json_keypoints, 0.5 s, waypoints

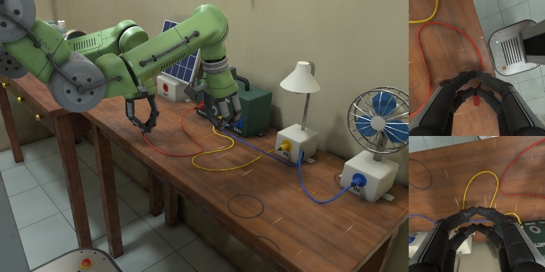R 433 -252 125, 22 -3 -98, 11 99 -1, 0, tips 19 -7 146, 18 6 146, -18 6 146, -18 -7 146. L 337 -19 53, 3 -13 -99, -94 34 -7, 0, tips 18 4 148, 18 -7 149, -18 -11 147, -18 6 146. Base. Camera -147 -829 522, 59 66 -47, 76 -66 2
{"right": {"points": [407.5, -248.7, 242.4, 432.3, -262.2, 125.4, 434.5, -242.3, 125.2], "thumb": [18.6, -6.6, 145.8], "index": [18.4, 6.4, 146.0], "middle": [-18.4, 6.3, 145.8], "ring": [-18.4, -6.8, 146.1]}, "left": {"points": [333.6, -4.0, 172.0, 327.8, -16.1, 52.4, 346.6, -22.9, 53.8], "thumb": [18.4, 3.8, 148.2], "index": [18.4, -6.6, 149.0], "middle": [-18.4, -10.8, 146.6], "ring": [-18.4, 6.5, 146.5]}, "base": [0.0, 0.0, 0.000]}

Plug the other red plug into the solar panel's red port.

{"right": {"points": [407.6, -248.6, 242.3, 432.4, -262.3, 125.3, 434.6, -242.0, 125.2], "thumb": [18.6, -4.4, 144.8], "index": [18.4, 3.1, 144.4], "middle": [-18.4, 2.9, 144.4], "ring": [-18.4, -3.0, 144.1]}, "left": {"points": [330.3, 37.5, 192.7, 345.3, 25.4, 73.8, 361.8, 15.1, 78.7], "thumb": [18.4, -9.9, 141.6], "index": [18.4, 14.2, 139.1], "middle": [-18.4, 3.2, 140.9], "ring": [-18.4, -8.0, 140.0]}, "base": [0.1, 0.0, 0.000]}
